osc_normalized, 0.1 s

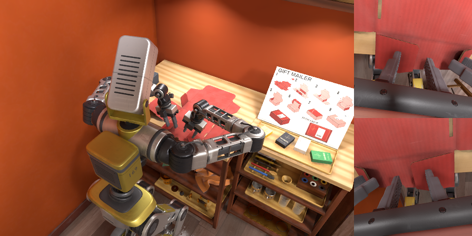R 377 -55 40, 0 29 -96, -1 -96 -29, 44. L 377 56 39, 0 -29 -96, -1 -96 29, 44. Base. Camera -462 -555 1036, 61 42 -67, 55 -83 -2

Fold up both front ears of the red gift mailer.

[-0.002, 0.000, -0.004, 0.000, 0.000, 0.000, 0.20, 0.000, 0.002, 0.000, 0.002, 0.001, -0.007, 0.20, 0.000, 0.000, 0.000]
